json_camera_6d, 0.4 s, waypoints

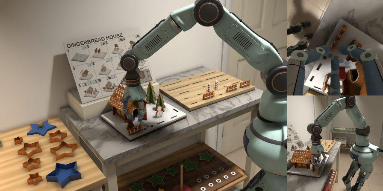R -27 92 1360, 10 92 39, -56 -27 78, 23, tips 0 -20 147, 17 10 147, -16 9 146. Camera 1628, -5 -90 -44
{"arm": {"position": [-0.027, 0.092, 1.360], "rotation": [-0.823, 0.293, -0.487, -0.560, -0.273, 0.782], "gripper": 0.023, "thumb": [0.000, -0.020, 0.147], "index": [0.017, 0.010, 0.147], "middle": [-0.016, 0.009, 0.146]}}

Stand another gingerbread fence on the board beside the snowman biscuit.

{"arm": {"position": [0.091, 0.021, 1.417], "rotation": [-0.970, 0.158, -0.184, -0.231, -0.362, 0.903], "gripper": 0.028, "thumb": [0.000, -0.023, 0.147], "index": [0.019, 0.011, 0.147], "middle": [-0.019, 0.011, 0.146]}}
